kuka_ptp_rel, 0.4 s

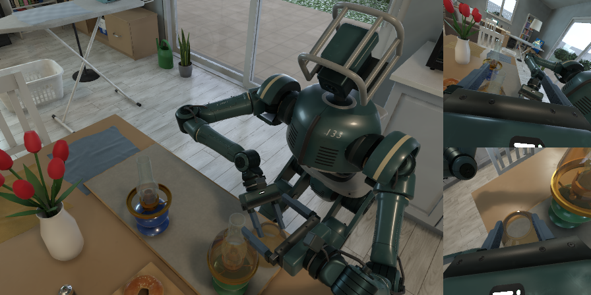R joints 76 32 -85 126 -120 46 26, 366 80 115, 21 76 -62, 96 -27 -1, 60. L joints 52 27 -6 90 -64 89 -31, 485 139 331, -3 -100 -7, -98 2 17, 110. Torso joints 261. Base. Camera 857 386 880, -52 -56 -64, -76 65 4

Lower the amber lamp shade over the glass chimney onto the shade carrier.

R: PTP_REL {A1 0.64, A2 0.07, A3 0.52, A4 0.21, A5 0.95, A6 0.40, A7 -0.04}
R: GRIP(49.2)
L: PTP_REL {A1 -0.02, A2 0.01, A3 0.01, A4 0.06, A5 0.01, A6 -0.01, A7 0.02}
